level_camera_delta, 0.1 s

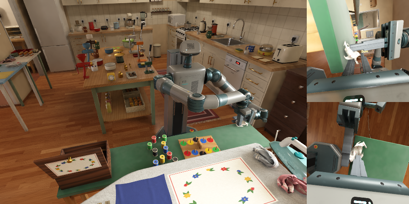R 613 818 953, 17 99 4, 29 -1 -96, 0. L 590 808 991, -96 -1 -27, 1 -100 0, 23. Base. Camera 1633, -2 54 84, 100 3 0

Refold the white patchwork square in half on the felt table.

R500502501500500500501 L501501499500500500498 B500500500
